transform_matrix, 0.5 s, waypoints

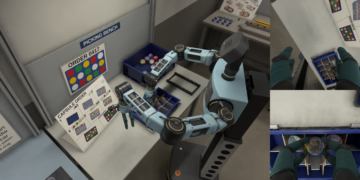R 473 -62 64, 0 0 -100, -43 -90 0, 29, tips 19 -22 130, 19 23 131, -19 23 130, -19 -23 131. L 550 255 250, 0 0 -100, 64 -77 0, 112, tips 18 66 131, 19 -66 131, -19 -66 131, -19 66 131. Base. Camera 312 874 1160, 19 -66 -72, -96 -28 0
right matrix: 0.903 -0.429 -0.004 0.473 -0.429 -0.903 -0.002 -0.062 -0.003 0.003 -1.000 0.064; gripper: 0.029; thumb: 0.019 -0.022 0.130; index: 0.019 0.023 0.131; middle: -0.019 0.023 0.130; ring: -0.019 -0.023 0.131
left matrix: 0.770 0.638 -0.001 0.550 0.638 -0.770 0.000 0.255 -0.001 -0.001 -1.000 0.250; gripper: 0.112; thumb: 0.018 0.066 0.131; index: 0.019 -0.066 0.131; middle: -0.019 -0.066 0.131; ring: -0.019 0.066 0.131
base: 0.000 0.000 0.000

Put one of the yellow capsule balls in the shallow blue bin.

right matrix: 0.903 -0.429 0.002 0.473 -0.429 -0.903 -0.007 -0.062 0.005 0.006 -1.000 0.056; gripper: 0.014; thumb: 0.018 -0.015 0.128; index: 0.019 0.011 0.127; middle: -0.019 0.011 0.127; ring: -0.019 -0.011 0.127
left matrix: 0.770 0.638 -0.001 0.550 0.638 -0.770 0.000 0.254 -0.001 -0.001 -1.000 0.250; thumb: 0.019 0.066 0.131; middle: -0.019 -0.065 0.131
